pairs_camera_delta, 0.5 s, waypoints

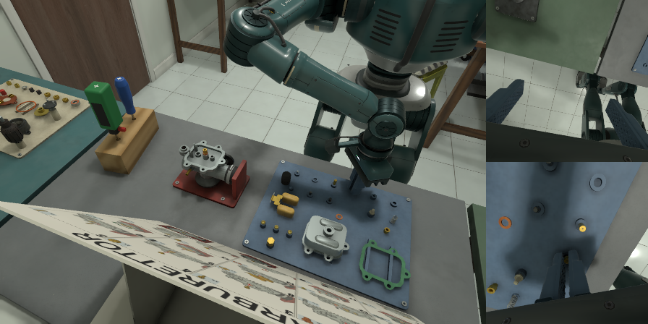R 268 61 691, 0 69 73, -17 -72 67, 7. L 641 -53 402, 0 68 73, -93 -27 25, 110. Base. Camera 563, 0 -68 -73

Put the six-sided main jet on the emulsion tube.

R: position x=-14 y=-34 z=-34 rotation rx=+0.0 ry=-1.5 rz=-1.7 grip=-7 | L: position x=+0 y=+0 z=+0 | base forward=+0 left=+0 turn_left=+0.0
